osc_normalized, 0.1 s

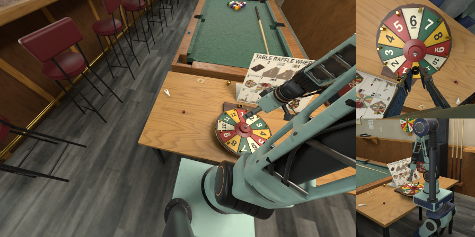R 383 -117 161, 15 13 -98, -68 73 -1, 23. Base. Camera -14 151 660, 50 12 -86, 24 -97 0

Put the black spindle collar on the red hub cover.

[-0.027, -0.009, -0.021, 0.000, 0.001, 0.031, 0.85, 0.000, 0.000, 0.000]
